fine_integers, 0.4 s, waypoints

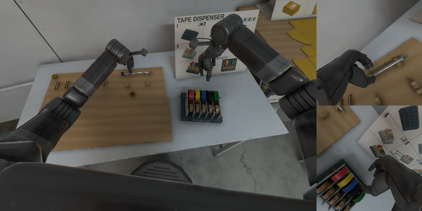R 537 -145 136, -39 -20 -90, 85 29 -44, 29, tips 15 17 124, 15 78 126, 6 44 74, -10 40 66, -21 39 59. L 612 229 62, 0 -1 -100, -98 -21 0, 26, tips 15 -26 125, 24 -67 126, 6 -67 125, -10 -40 66, -21 -40 59. Base. Head 7 58. Camera 79 9 621, 50 7 -87, 12 -99 0
53715,-14494,13583,-16544,-23451,5948,2889,1522,1677,12417,1453,7755,12551,607,4377,7440,-959,4013,6590,-2145,3925,5949,61194,22917,6241,24431,-19688,71,2571,1455,-2640,12473,2382,-6680,12581,601,-6742,12529,-977,-4019,6611,-2109,-3950,5931,0,0,0,1251,10086

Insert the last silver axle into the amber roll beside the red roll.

53731,-14471,13576,-16538,-23448,5939,2904,1535,1682,12418,1447,7731,12548,605,4389,7462,-962,4027,6591,-2150,3924,5957,61001,23032,3951,24341,-19792,59,1319,1459,-3451,12475,2386,-5810,12587,600,-6088,12532,-979,-4019,6619,-2082,-3953,5937,1,-4,-2,1223,10084
